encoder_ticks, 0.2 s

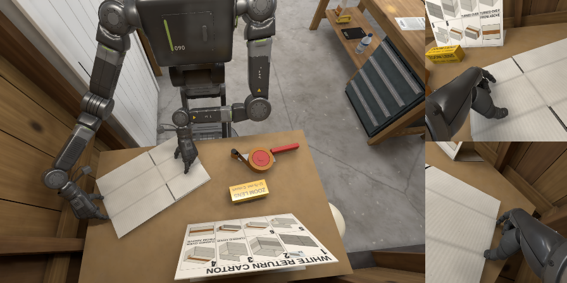R joints 29 31 4 51 59 -68 -51, 516 -422 25, -7 15 -99, 91 42 0, 50, tips 16 2 124, 15 91 125, 6 44 74, -10 40 66, -22 39 59. L joints 37 5 -94 94 -7 -89 134, 345 -104 24, 22 -38 -90, -86 -51 0, 49, tips 15 -3 124, 15 -91 125, 6 -44 74, -10 -40 66, -22 -39 60. Torso joints 388. Base. Camera 677 60 874, -46 -2 -89, 5 100 -4
2383,2397,2090,2626,2722,1271,1463,50,16,2,124,15,91,125,6,44,74,-10,40,66,-22,39,59,2469,2102,979,3112,1964,1030,3568,49,15,-3,124,15,-91,125,6,-44,74,-10,-40,66,-22,-39,60,388,0,0,2048

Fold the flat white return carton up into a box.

2379,2395,2091,2627,2722,1275,1464,50,17,3,124,15,91,125,6,44,74,-10,40,66,-22,39,59,2468,2103,975,3102,1960,1039,3569,49,15,-3,124,15,-90,125,6,-44,74,-10,-41,66,-21,-39,60,388,0,0,2048
